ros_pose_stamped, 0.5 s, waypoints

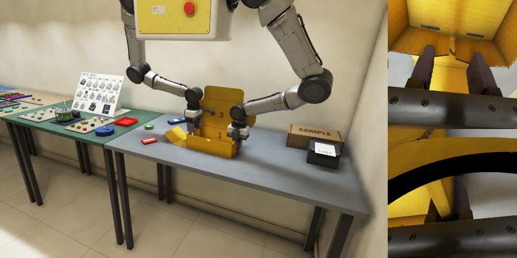R 210 -176 35, 0 0 -100, -5 -100 0, 9. L 220 62 84, 0 0 -100, -100 5 0, 47. Base. Camera -758 -396 503, 84 39 -37, 43 -90 2
right_pose: {position: {x: 0.2102, y: -0.1763, z: 0.0346}, orientation: {x: 1.000, y: -0.023, z: 0.001, w: 0.002}}
right_gripper: {position: 0.0092}
left_pose: {position: {x: 0.2198, y: 0.0618, z: 0.0836}, orientation: {x: -0.691, y: 0.723, z: 0.000, w: 0.000}}
left_gripper: {position: 0.0470}
base: {forward: 0.0000, left: 0.0000, turn_left: 0.000}

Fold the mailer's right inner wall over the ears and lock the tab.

right_pose: {position: {x: 0.2092, y: -0.1829, z: 0.0134}, orientation: {x: 0.998, y: -0.023, z: 0.001, w: 0.053}}
right_gripper: {position: 0.0316}
left_pose: {position: {x: 0.2200, y: 0.0637, z: 0.0779}, orientation: {x: -0.691, y: 0.722, z: 0.001, w: -0.001}}
left_gripper: {position: 0.0478}
base: {forward: 0.0001, left: 0.0000, turn_left: -0.001}
